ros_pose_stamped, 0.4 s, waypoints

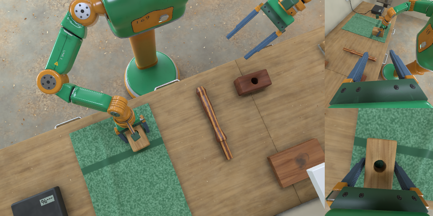R 426 -189 26, 37 3 -93, 9 -100 0, 80. L 319 194 316, 19 -76 -62, -92 -36 17, 65. Camera 502 -112 958, -15 6 -99, 37 93 0
right_pose: {position: {x: 0.4259, y: -0.1894, z: 0.0256}, orientation: {x: -0.981, y: -0.042, z: -0.189, w: 0.006}}
right_gripper: {position: 0.0799}
left_pose: {position: {x: 0.3187, y: 0.1942, z: 0.3157}, orientation: {x: 0.764, y: -0.475, z: 0.312, w: 0.305}}
left_gripper: {position: 0.0649}

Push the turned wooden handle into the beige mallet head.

right_pose: {position: {x: 0.4234, y: -0.1905, z: 0.0375}, orientation: {x: -0.981, y: -0.042, z: -0.189, w: 0.006}}
right_gripper: {position: 0.0800}
left_pose: {position: {x: 0.3840, y: 0.1705, z: 0.2656}, orientation: {x: 0.837, y: -0.372, z: 0.322, w: 0.240}}
left_gripper: {position: 0.0604}
